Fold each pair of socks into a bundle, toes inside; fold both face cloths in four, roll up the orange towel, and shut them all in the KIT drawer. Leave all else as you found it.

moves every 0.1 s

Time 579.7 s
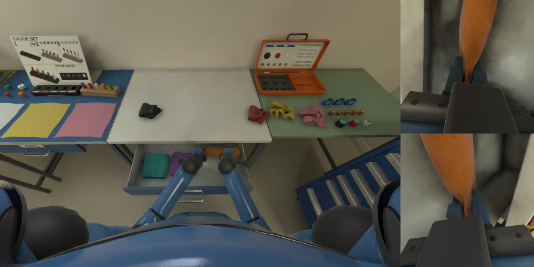C556 R542697351524569568500430571019e556652236 L502698351524569568500570429018e445653243 E500556

R500506490 L500505490
R501505489 L500504490
R501504490 L500504490
R500503491 L500503491
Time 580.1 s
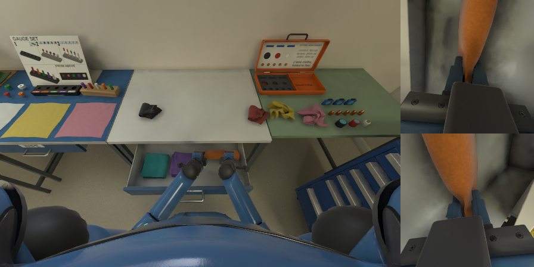C556 R542700346524569569500429571019e558652232 L502700346524569569500571429018e443653240 E500556

R500502493 L499502493
R500502494 L499502494
R500501496 L500501496
L500500498
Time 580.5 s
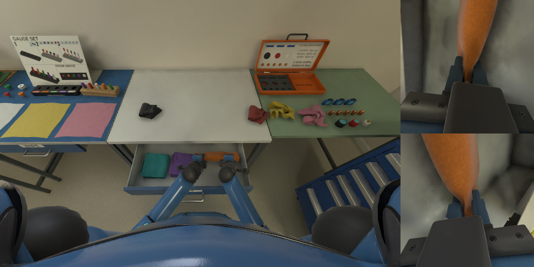C556 R542700344524569569500429571019e559651230 L502700344524569569500571429018e441653239 E500556

R501500499 L500500499
hold
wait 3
R500499501500500500510 L500499501500500500510
R500498502500500500506 L500498502500500500506
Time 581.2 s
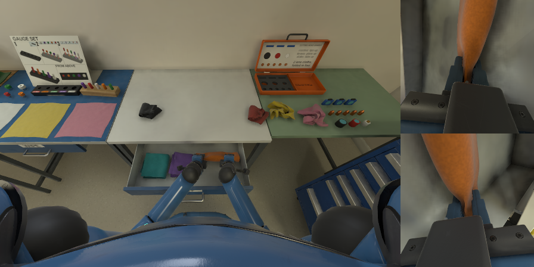C556 R542700344524569569500429571019e559651230 L502700344524569569500571429018e441653239 E500556

R500497503500500500514 L500497503500500500515
R500497503 L500497503
R500497503500500500518 L500497503500499500524
R500497504 L500496503
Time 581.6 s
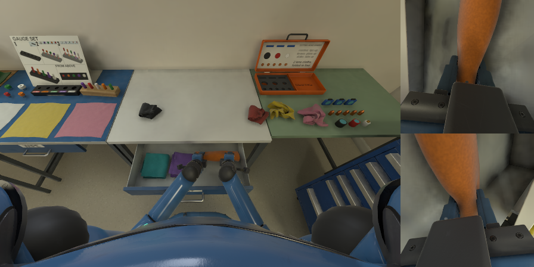C556 R542699345524569569500429571039e559652231 L502699345524569569501571429040e442653239 E500556

R500497503500500500512 L500496503500500500512
R500497503 L500497503
R500497503500500500504 L500497503500500500503
R500497502
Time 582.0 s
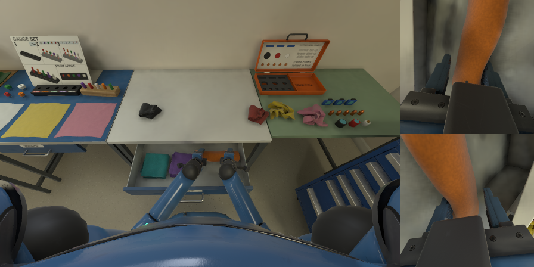C556 R542698346524569569500429571055e558652232 L502698346524569568501570429055e443653240 E500556

L500498501
L500499501
hold
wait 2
R500499499 L500499499
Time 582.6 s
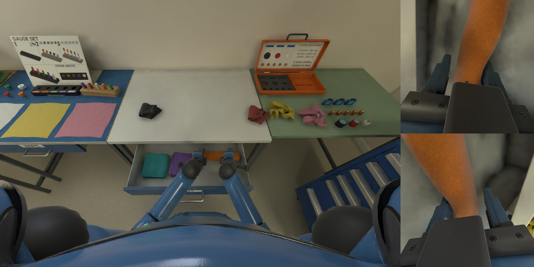C556 R542697347524569569500429571055e558652232 L502697347524569569501570429055e443653241 E500556

R500498498 L500498497500500500503
R499497495 L499497495
R499496493500500500503 L499496493
R499494492 L499494491
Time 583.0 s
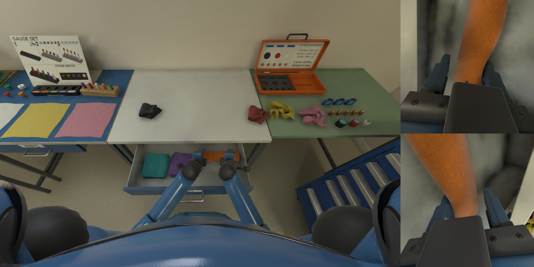C556 R542696345524569569500429571055e559652230 L502696345524569568501570429058e442653239 E500556

R500493491500500500505 L499493491
R500492491 L500492492
R499492492 L500493492
R499492493499500500500 L499493492
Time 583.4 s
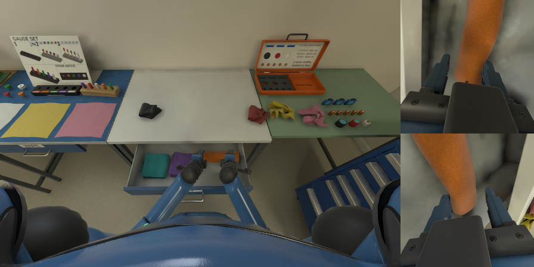C556 R542693341523569569500429571060e560651228 L502693341524569569501570429058e440652237 E500556

R499493493 L499492492499500500503
R499492493498500500500 L500491493498500500500
R500492492 L500492493498500500500
R500491493498500500500 L499492493498500500500
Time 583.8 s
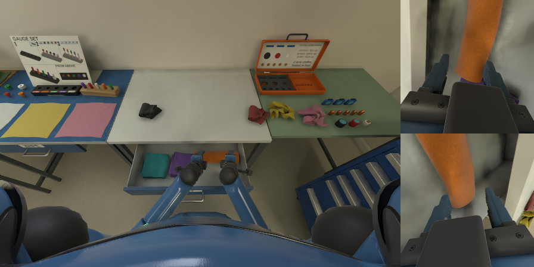C556 R541690338524570567500431572060e562650226 L502690338524570567501569428060e438652235 E500556

R499491494 L499491494498500500500
R499490494498500500500 L500490494498500500500
R500490494 L500490494498500500500
R500491495498500500500 L500491495
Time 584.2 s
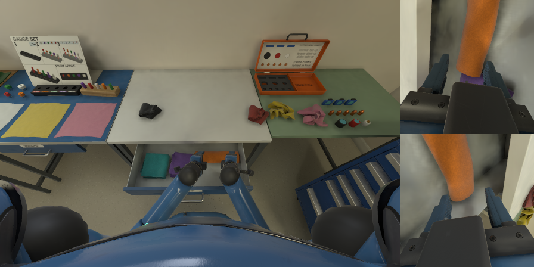C556 R541686335523572565500433574060e562650225 L501686335524572565501567426061e438652234 E500556

R500492496 L500492496499500500500
R500494498 L500494498
R500497499 L500496499499500500500
hold
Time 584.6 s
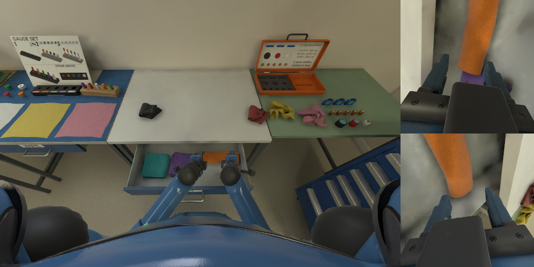C556 R541683334523573564500434575060e563650225 L501683334524573564501566425061e437652234 E500556

R500499500
hold
hold
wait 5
R499497500499500500500 L499497500
